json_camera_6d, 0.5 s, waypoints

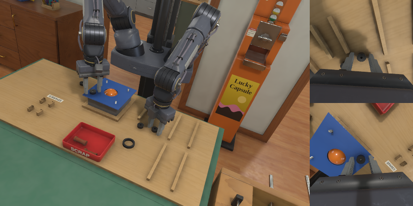R -243 -53 908, -18 79 59, -87 16 -47, 40. L 0 98 898, -18 78 59, 67 54 -51, 41. Base. Camera 634, 18 -79 -59
{"right": {"position": [-0.243, -0.053, 0.908], "rotation": [0.466, 0.598, -0.652, -0.866, 0.158, -0.474], "gripper": 0.040}, "left": {"position": [0.000, 0.098, 0.898], "rotation": [0.718, -0.305, 0.626, 0.671, 0.541, -0.506], "gripper": 0.041}, "base": [0.000, 0.000, 0.000]}

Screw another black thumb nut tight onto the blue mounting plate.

{"right": {"position": [-0.253, -0.091, 0.916], "rotation": [0.859, 0.417, -0.298, -0.480, 0.453, -0.751], "gripper": 0.040}, "left": {"position": [0.001, 0.098, 0.898], "rotation": [0.717, -0.303, 0.628, 0.672, 0.540, -0.507], "gripper": 0.001}, "base": [0.000, 0.000, 0.000]}
